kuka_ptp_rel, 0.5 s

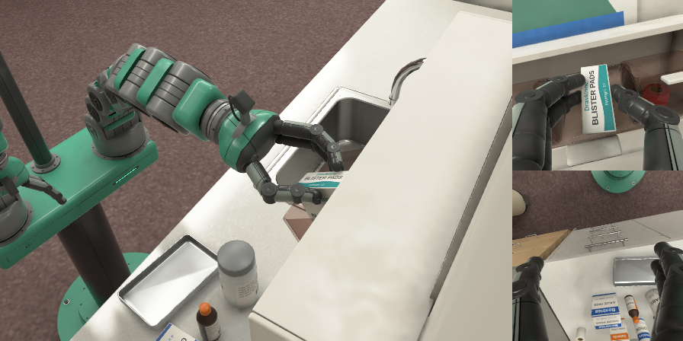R joints -3 -2 2 23 -4 31 -87, 414 -214 1161, 0 0 -100, 0 100 0, 126, tips 0 -75 146, 12 74 147, -12 74 147. L joints -6 18 -9 0 -28 15 109, 950 -2 1440, 100 2 -8, 0 -98 -22, 27, tips 0 22 145, 12 -22 146, -12 -23 147. Camera 1163 -344 1865, -48 51 -71, 76 65 -5

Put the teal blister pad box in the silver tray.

L: PTP_REL {A1 0.24, A2 -2.13, A3 -0.91, A4 0.49, A5 0.39, A6 0.95, A7 1.18}
L: GRIP(12.6)
